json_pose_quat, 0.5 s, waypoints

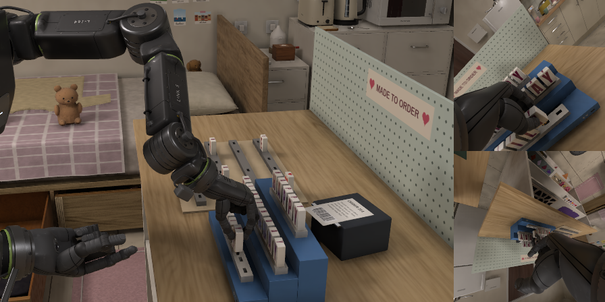R 454 -298 225, 94 22 25, 2 71 -71, 29, tips 12 11 104, 12 68 105, 5 37 62, -9 34 56, -18 33 50. L 582 -26 96, 10 4 -99, -95 -28 -11, 10, tips 13 -26 105, 20 -48 106, 5 -49 105, -8 -36 47, -18 -35 43. Base. Camera 650 -930 627, -9 92 -38, 99 10 1
{"right": {"position": [0.454, -0.298, 0.225], "rotation": [0.757, -0.308, 0.528, -0.229], "gripper": 0.029, "thumb": [0.012, 0.011, 0.104], "index": [0.012, 0.068, 0.105], "middle": [0.005, 0.037, 0.062], "ring": [-0.009, 0.034, 0.056], "little": [-0.018, 0.033, 0.050]}, "left": {"position": [0.582, -0.026, 0.096], "rotation": [0.046, -0.798, 0.600, -0.031], "gripper": 0.010, "thumb": [0.013, -0.026, 0.105], "index": [0.020, -0.048, 0.106], "middle": [0.005, -0.049, 0.105], "ring": [-0.008, -0.036, 0.047], "little": [-0.018, -0.035, 0.043]}, "base": [0.000, 0.000, 0.000]}

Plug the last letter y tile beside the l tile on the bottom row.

{"right": {"position": [0.453, -0.298, 0.225], "rotation": [0.758, -0.307, 0.529, -0.228], "index": [0.013, 0.068, 0.105], "ring": [-0.009, 0.034, 0.055]}, "left": {"position": [0.587, -0.025, 0.094], "rotation": [0.046, -0.797, 0.601, -0.034], "gripper": 0.000, "thumb": [0.014, -0.039, 0.101], "index": [0.019, -0.042, 0.104], "middle": [0.005, -0.044, 0.103], "ring": [-0.008, -0.035, 0.048]}}
